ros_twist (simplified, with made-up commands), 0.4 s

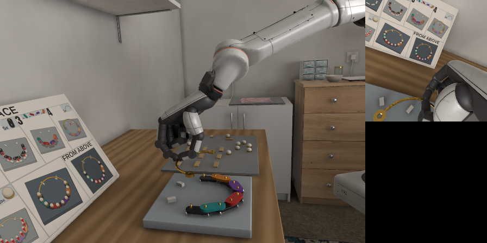R 716 -34 79, 9 17 -98, 80 -59 -3, 0, tips 25 56 155, 28 75 157, 9 64 89, -15 61 79, -31 60 72. Base. Camera 812 626 334, -17 -96 -22, -98 18 -6

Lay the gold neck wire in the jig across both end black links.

twist: {linear: {x: 0.067, y: 0.131, z: -0.055}, angular: {x: 0.01, y: 0.03, z: 0.42}}
gripper: {position: 0.000}
thumb: {thumb_x: 0.000, thumb_y: 0.000, thumb_z: 0.000}
index: {index_x: 0.000, index_y: 0.000, index_z: 0.000}
middle: {middle_x: 0.000, middle_y: 0.000, middle_z: 0.000}
ring: {ring_x: 0.000, ring_y: 0.000, ring_z: 0.000}
little: {little_x: 0.000, little_y: 0.000, little_z: 0.000}
cmd_vel: {linear: {x: 0.000, y: 0.000}, angular: {z: 0.000}}
